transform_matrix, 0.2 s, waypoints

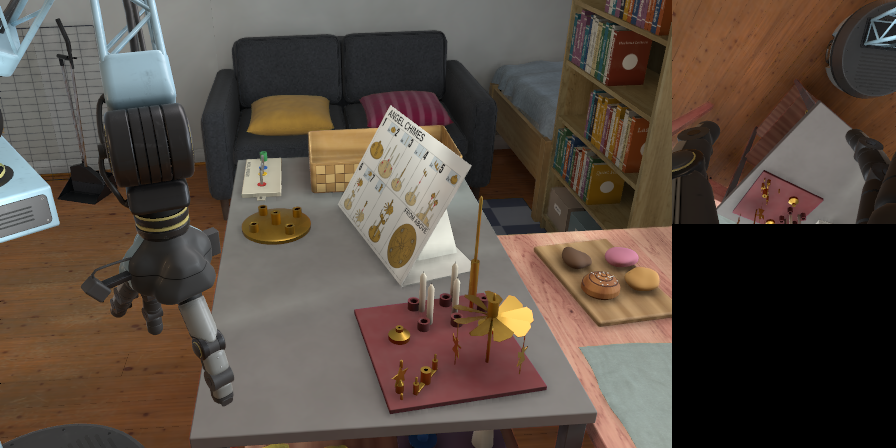R 176 -617 268, 0 0 -100, -4 100 0, 148, tips 0 -87 176, 30 125 157, 0 84 179, -30 125 157. Camera -62 -1254 798, 53 70 -48, 79 -61 -2
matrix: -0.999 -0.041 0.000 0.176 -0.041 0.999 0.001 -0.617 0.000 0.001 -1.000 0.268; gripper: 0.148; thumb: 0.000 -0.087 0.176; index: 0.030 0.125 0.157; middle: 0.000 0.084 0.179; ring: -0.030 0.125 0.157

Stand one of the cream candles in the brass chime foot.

matrix: -0.987 -0.158 -0.003 0.219 -0.158 0.987 0.010 -0.615 0.002 0.010 -1.000 0.275; gripper: 0.130; thumb: 0.000 -0.077 0.175; middle: 0.000 0.074 0.178
